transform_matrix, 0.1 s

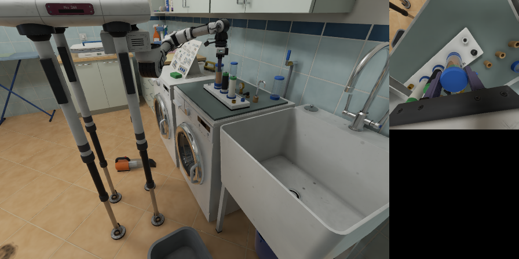R 648 -11 1018, 0 1 -100, 47 88 0, 52. Base. Camera 78 -1023 1307, 31 78 -53, 93 -38 -1
matrix: -0.880 0.475 -0.003 0.648 0.475 0.880 0.007 -0.011 0.006 0.005 -1.000 1.018; gripper: 0.052
base: 0.000 0.000 0.000

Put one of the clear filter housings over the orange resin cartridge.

matrix: -0.784 0.620 -0.008 0.649 0.620 0.784 -0.010 -0.012 0.000 -0.012 -1.000 1.019; gripper: 0.042
